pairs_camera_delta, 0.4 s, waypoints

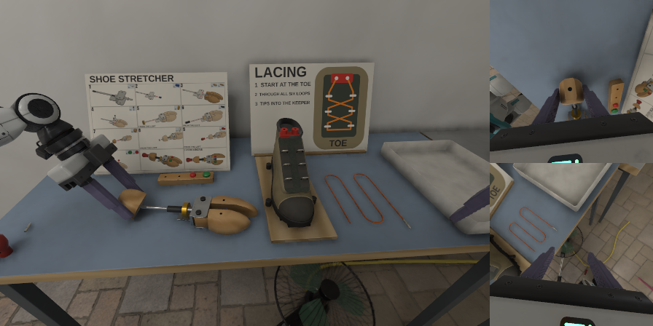R 375 113 329, 13 58 80, 53 64 -55, 84. L -273 99 536, 45 74 49, 8 -58 81, 55. Base. Head 4 36. Camera 428, 0 -81 -58

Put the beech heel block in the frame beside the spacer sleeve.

R: position x=+0 y=+0 z=+1 rotation rx=+0.2 ry=+0.1 rz=+0.1 | L: position x=+2 y=+2 z=+1 rotation rx=-0.5 ry=+1.3 rz=-1.7 grip=-10 | base forward=+0 left=+0 turn_left=+0.0
